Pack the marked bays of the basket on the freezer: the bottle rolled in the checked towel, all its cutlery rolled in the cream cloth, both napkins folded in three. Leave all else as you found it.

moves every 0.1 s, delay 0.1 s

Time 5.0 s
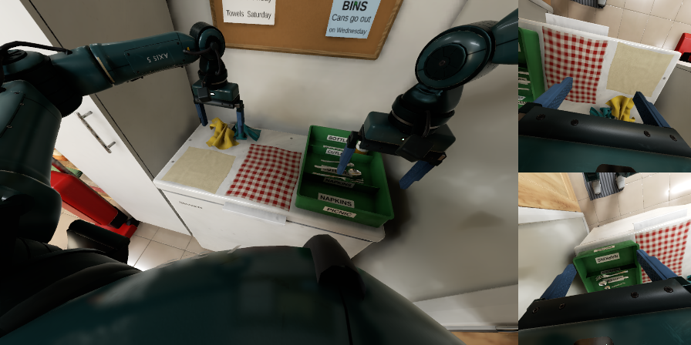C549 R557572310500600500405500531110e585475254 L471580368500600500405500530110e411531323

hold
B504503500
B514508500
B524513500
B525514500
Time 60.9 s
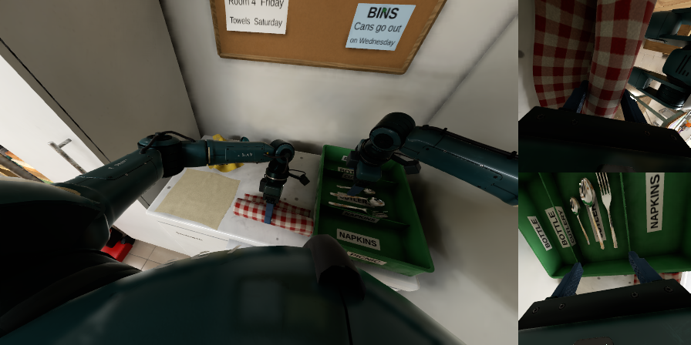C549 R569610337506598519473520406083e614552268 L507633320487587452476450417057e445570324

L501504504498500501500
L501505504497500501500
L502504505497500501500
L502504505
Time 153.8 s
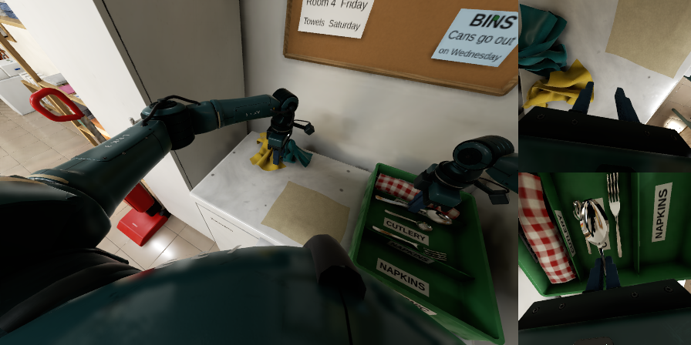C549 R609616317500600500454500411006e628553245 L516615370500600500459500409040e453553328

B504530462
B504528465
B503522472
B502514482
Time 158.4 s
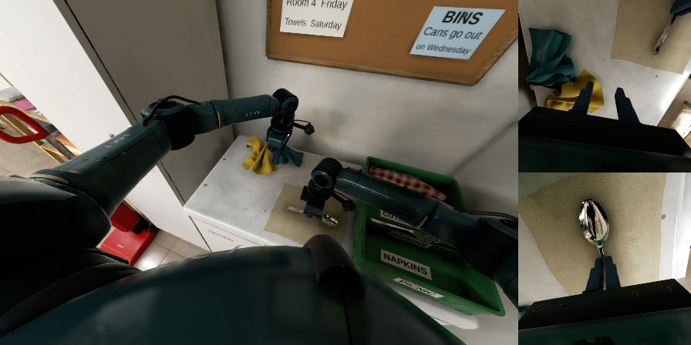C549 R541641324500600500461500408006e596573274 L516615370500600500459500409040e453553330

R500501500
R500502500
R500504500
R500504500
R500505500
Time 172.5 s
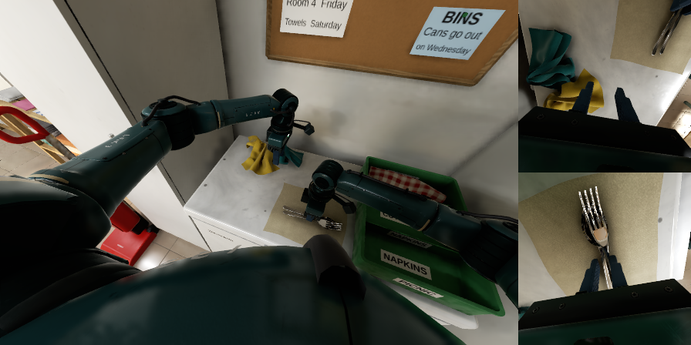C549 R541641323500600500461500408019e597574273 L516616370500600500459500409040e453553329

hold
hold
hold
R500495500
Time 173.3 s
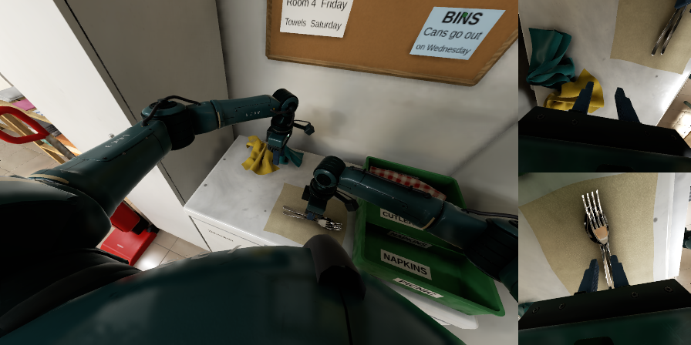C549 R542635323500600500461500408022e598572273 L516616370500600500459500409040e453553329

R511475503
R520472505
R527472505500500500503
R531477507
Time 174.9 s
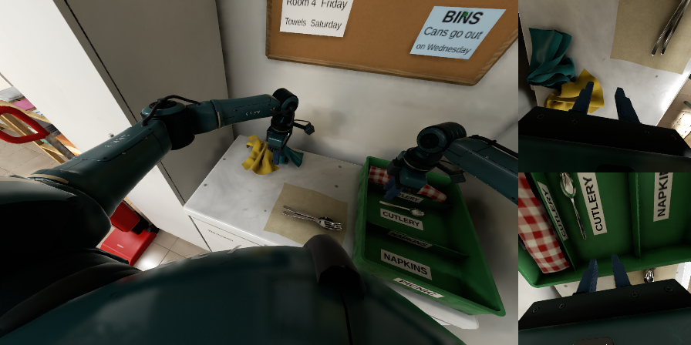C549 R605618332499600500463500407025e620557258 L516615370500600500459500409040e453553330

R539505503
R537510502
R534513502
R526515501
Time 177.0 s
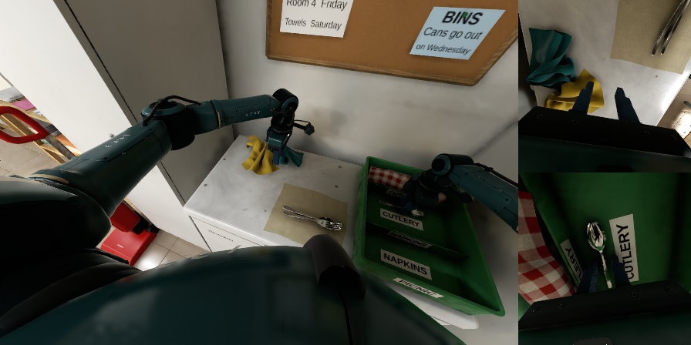C549 R625643332500600500460500408025e614565262 L516616370500600500459500409040e453553329

hold
hold
R500500500501500500474
hold
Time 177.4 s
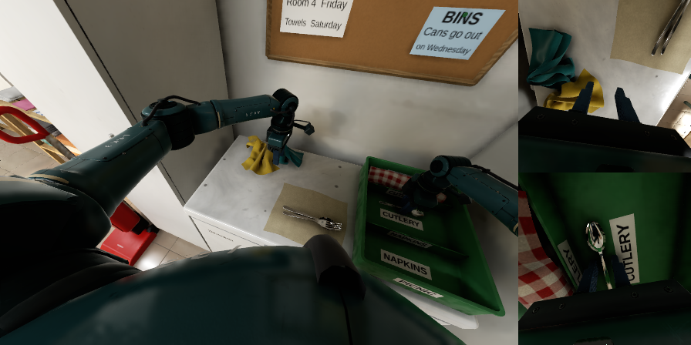C549 R625644332500600501461501408019e614565261 L516616370500600500459500409040e453553329

R501500500500500500500
hold
hold
hold
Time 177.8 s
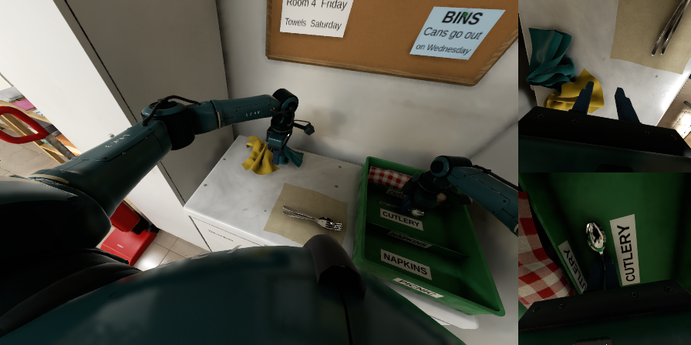C549 R625644332500600500461500408005e614565261 L516616370500600500459500409040e453553329

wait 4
R499495500
R499490500
R500486500
R499485500
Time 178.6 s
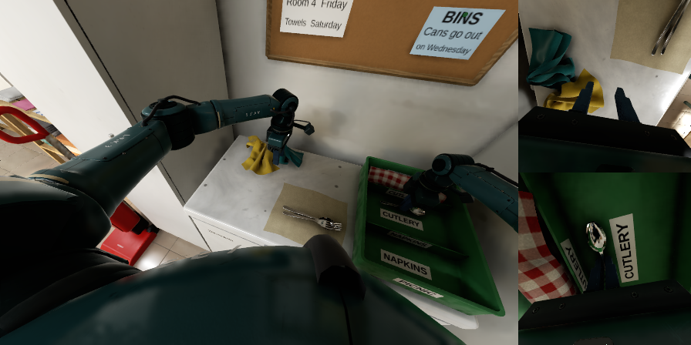C549 R625640332500600500461500408005e615564260 L516616370500600500459500409040e453553329

R497480500
R495476501
R491470501
R487466501
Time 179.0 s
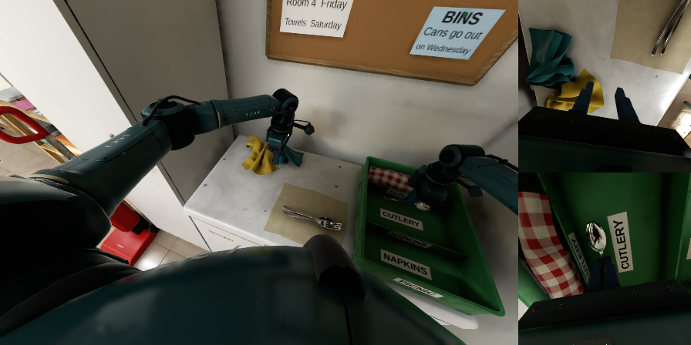C549 R623630333500600500461500408005e618560259 L516616370500600500459500409040e453553329

R484466501e507485497
R480471502
R477482501
R474491501
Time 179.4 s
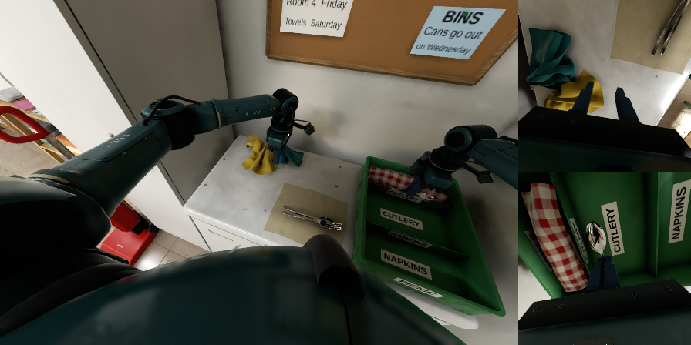C549 R615619333500600500461500408005e620555258 L517615370500600500459500409040e453553330

R468497500500500500500
R461498498
R455499496
R452499496500501500500
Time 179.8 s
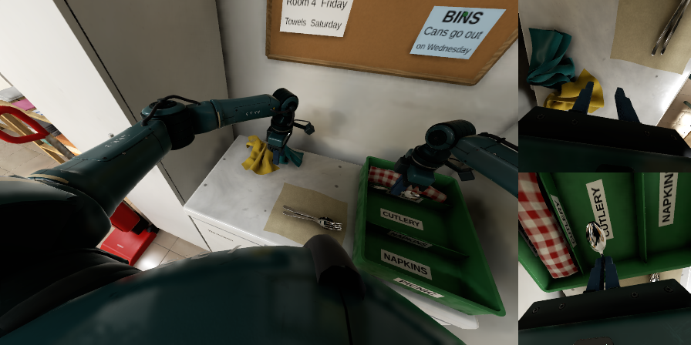C549 R597617332500600500460500408005e619556259 L516615370500600500459500409040e453553330

R449500496e492503510
R448500496e490502513
R449499496
R452500497
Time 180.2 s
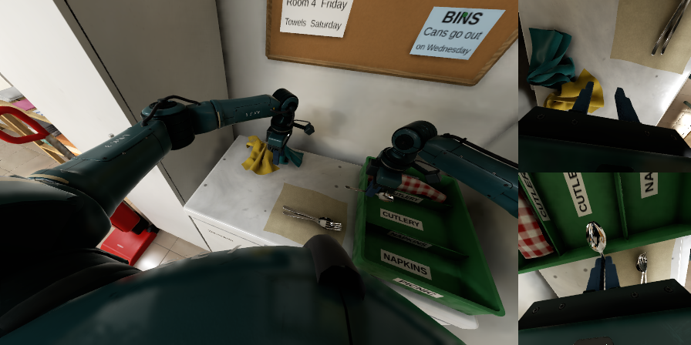C549 R578617330501600500460500408005e615558264 L516616370500600500459500409040e453553329

R455501498
R456503499
R456506500
R455508501501501500500
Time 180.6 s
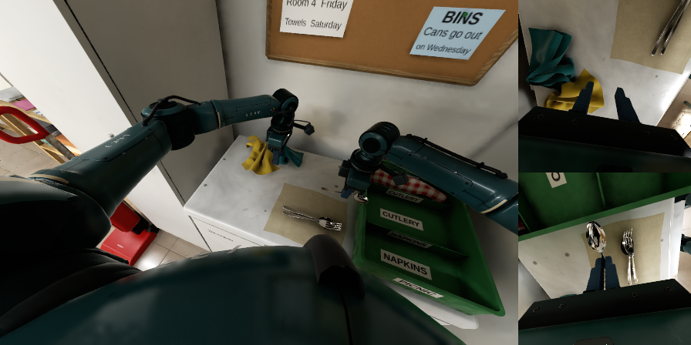C549 R560618329500600500460500408005e607561271 L516616370500600500459500409040e453553330

R456511501
R460512501
R466513501
R472513501500501500500e481505511
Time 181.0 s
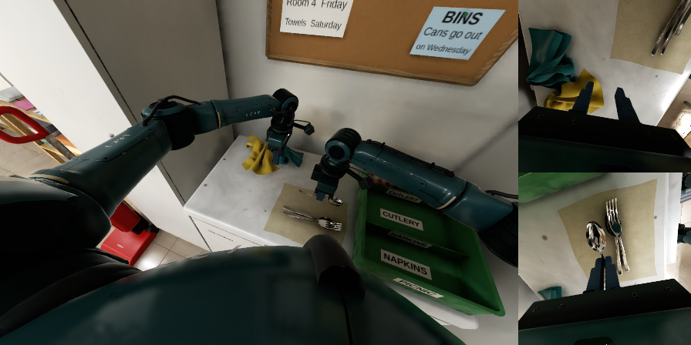C549 R543623329501600500459501409005e598566277 L516616370500600500459500409040e453553329

R481514501
R488513502
R493514501
R494515501
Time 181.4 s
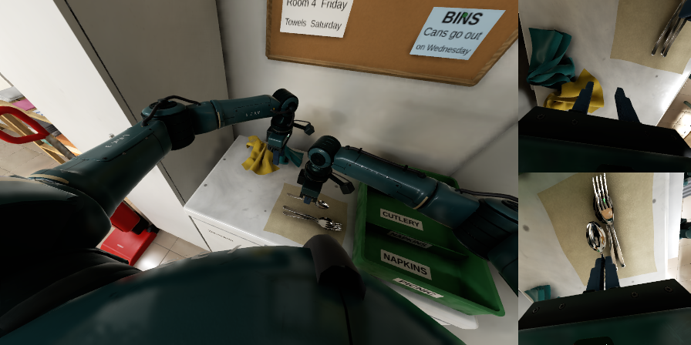C549 R537629330501600500458500409005e592568280 L516616370500600500459500409040e453553329

R495516501
R496517500
R497517501
R498516500
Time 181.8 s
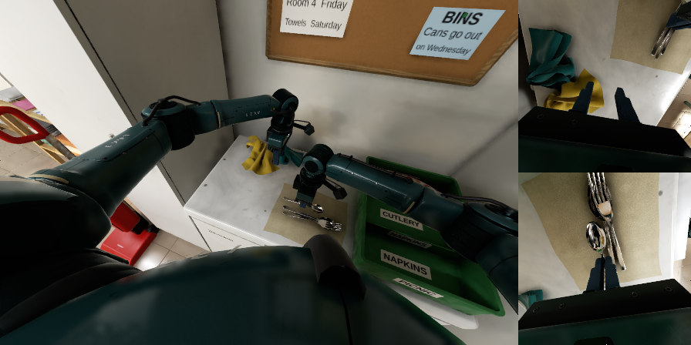C549 R535636330501600500458501409005e590571279 L516616370500600500459500409040e453553329

R499511500
hold
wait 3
R500501500
R500503500
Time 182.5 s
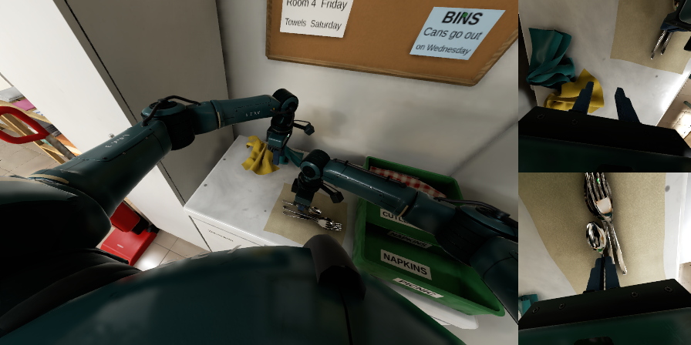C549 R535639330501600500458501409005e589572279 L516616370500600500459500409040e453553329

R500504500
R500504500
R500504500
R500504500
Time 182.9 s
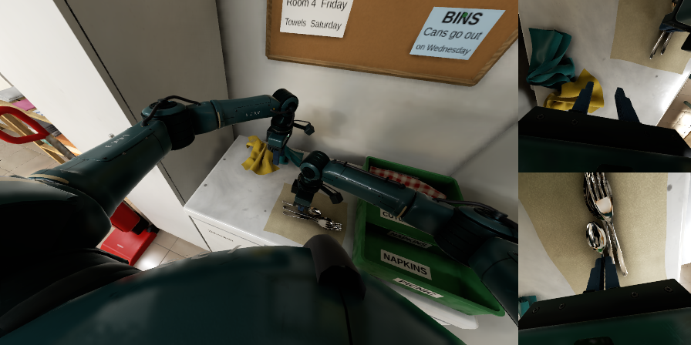C549 R535640330501600500458501409005e589573279 L516616370500600500459500409040e453553329

R500504500
R500503500
R500503500
R500503500
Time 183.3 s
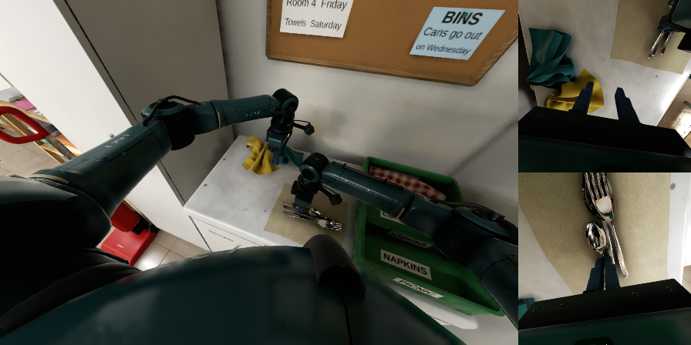C549 R535642330501600501458501409005e588574279 L516616370500600500459500409040e453553329

R500504500
R500504500
R500500500
hold
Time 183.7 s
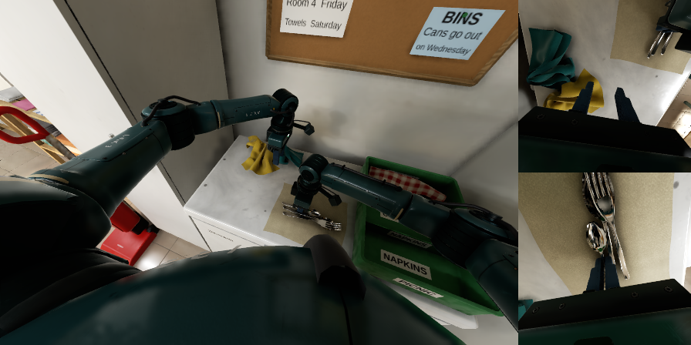C549 R535643330501600501458501409005e588574279 L516616370500600500459500409040e453553330

hold
hold
hold
hold
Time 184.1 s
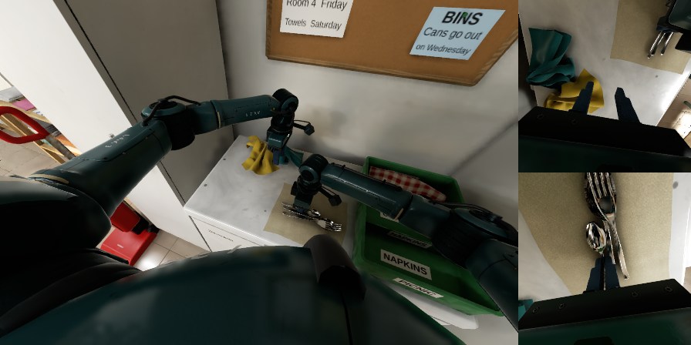C549 R535643330501600501458501409005e588574279 L516616370500600500459500409040e453553329

R501499500500500500510
R501499501500500500513
R501499502
R501499503
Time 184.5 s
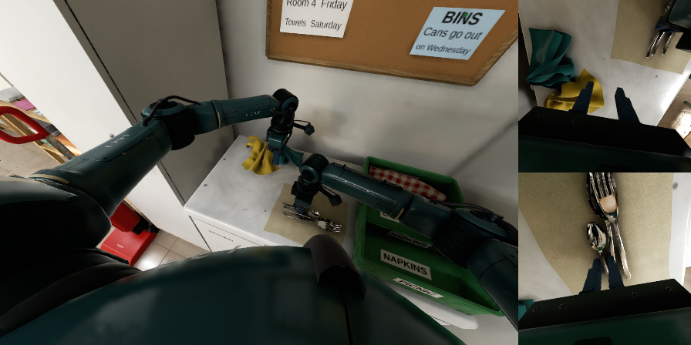C549 R535642330501600500458501409018e588574279 L516616370500600500459500409040e453553329

hold
hold
hold
hold
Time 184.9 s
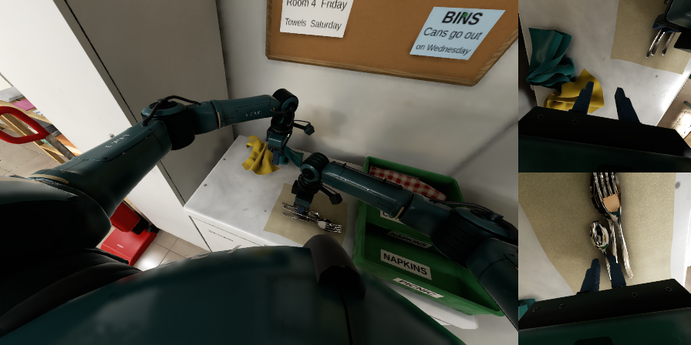C549 R535642331501600501458501409018e588574279 L516616370500600500459500409040e453553329

R499495500 L499500499
R499489500 L499500497
R500485500 L497500494
R500486500500500500503 L496500492500501500497
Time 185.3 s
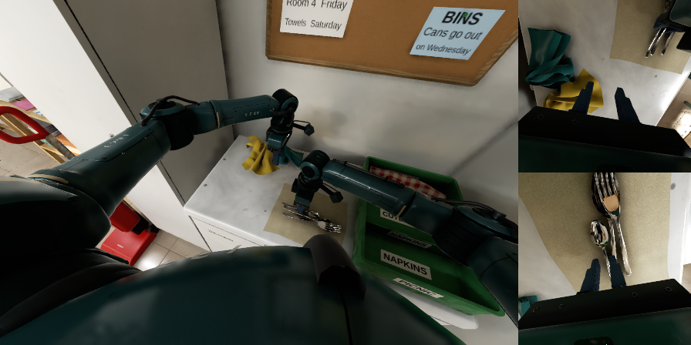C549 R535638331501600501458501409018e589572279 L516616368500600500458500409040e452553330

R501487499 L495500490
R502488496500499500506 L495501488500500500496
R507488489 L494503482500499500500
R512488481499499500500 L494506477500498500500
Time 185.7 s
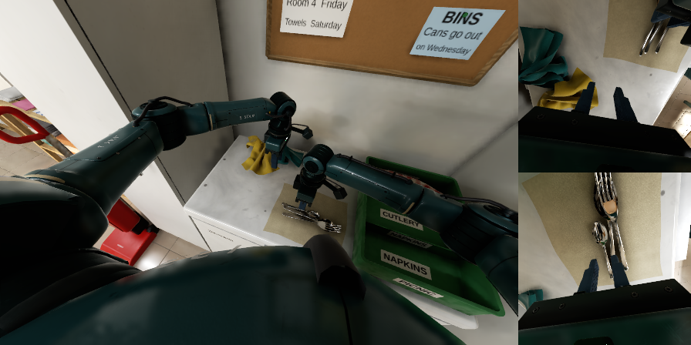C549 R536633329501600501459501409024e592570278 L514616363500600500458500409035e447554330

R517488474499499501500 L493508472
R520490470500499501504 L493509469499499500497
R520493470500499500500 L493509468499499500500
R518496472 L494509469
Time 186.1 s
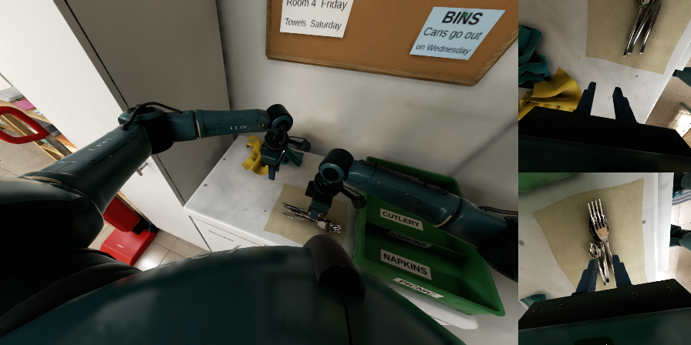C549 R544629318500600501460500408028e603569271 L511620351500600500460500408032e439557329

R516499475499499500500 L496509469500499500500
R516500476 L498509468
R516501476 L499509466
R516502477500500500503 L500509466499500500497
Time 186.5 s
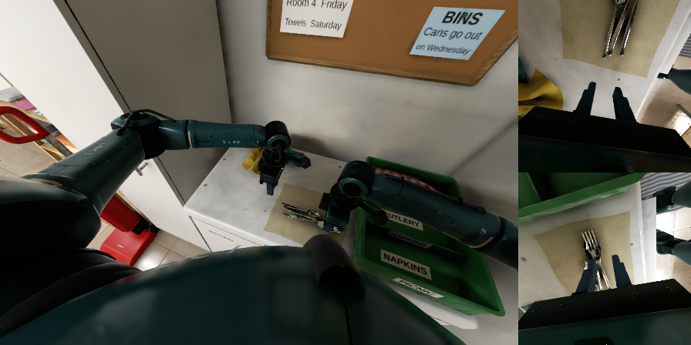C549 R551628307500600500461500408028e611569262 L510624337500600501461501408032e436560327

R514503479e515494483 L501509468
R512502482e512495485 L502510471
R509502486e508498488 L501510476
R506504488 L500510481
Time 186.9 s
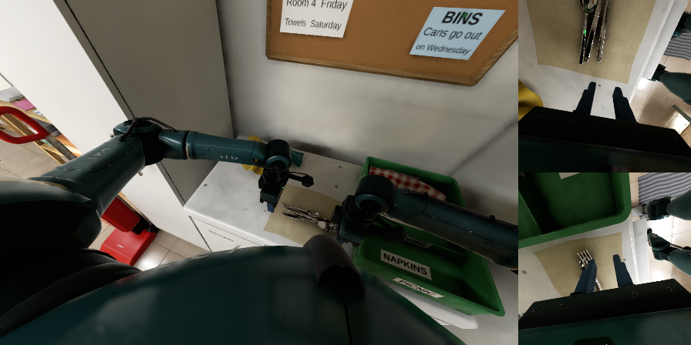C549 R556629300499600500461500408031e617567255 L510628325500600500461500408032e436563326

R504506491 L500511485500500500497
R503509493 L500512488
R502511495 L500513491
R501511496 L499512494
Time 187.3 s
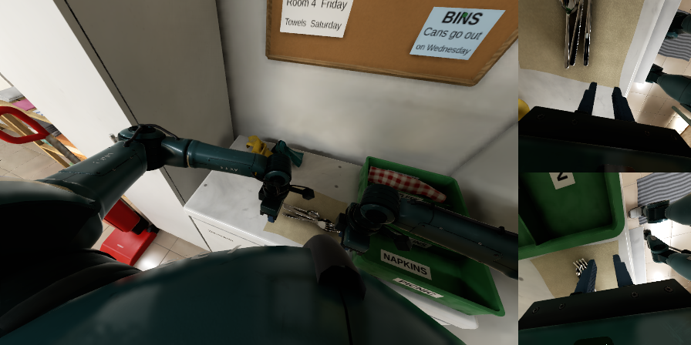C549 R557633296499600500461500408031e618568252 L510633320500600500461500408029e436566325

R500507498 L499508497
hold
hold
hold
R500506500 L500505500
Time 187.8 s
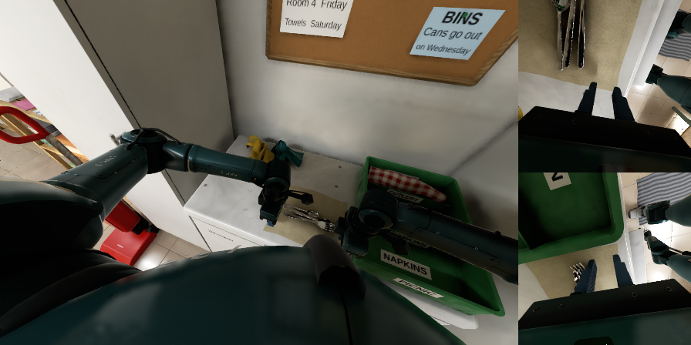C549 R557635296499600500461500408031e618569252 L510635319500600500461500408029e436567325

R501513499500500499500 L499511500
R501516497 L499514499
R501515497 L499513499500500500500
R500515497 L499513499
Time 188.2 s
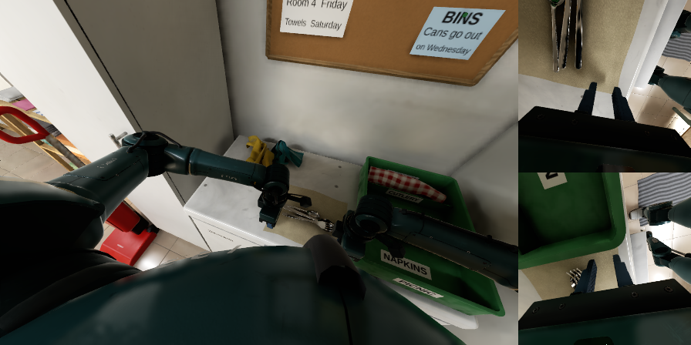C549 R557641295500600500461500408031e617571251 L510640319500600500461500408029e436569324

R500514498 L499513499
R500509499 L500508500
R501504499
L500500500
